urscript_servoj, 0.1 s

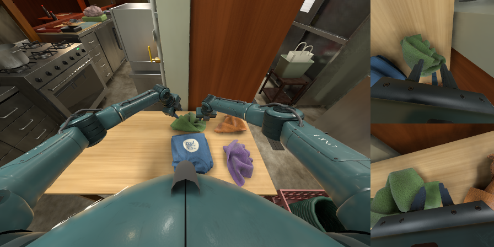R joints 69 11 -98 46 66 -51 -134, 646 -116 838, 37 0 -93, 0 -100 0, 33. L joints 64 14 -73 58 65 -58 -75, 630 40 907, 32 -31 -89, 83 -36 43, 43. Torso joints 483. Base. Head 0 49. Camera 107 0 1408, 66 0 -75, 0 -100 0
servoj([1.2114, 0.1906, -1.7090, 0.7968, 1.1569, -0.8974, -2.3355]) # right
rq_move(178) # right
servoj([1.1123, 0.2492, -1.2685, 1.0114, 1.1309, -1.0169, -1.3145]) # left
rq_move(156) # left
set_torso([0.483])
set_base([0.000, 0.000, 0.0000])
set_head([0.0013, 0.8511])

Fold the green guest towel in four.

servoj([1.2054, 0.1857, -1.7084, 0.7861, 1.1564, -0.8916, -2.3394]) # right
servoj([1.1024, 0.2367, -1.2405, 0.9864, 1.1421, -1.0304, -1.2136]) # left
set_head([0.0024, 0.8509])
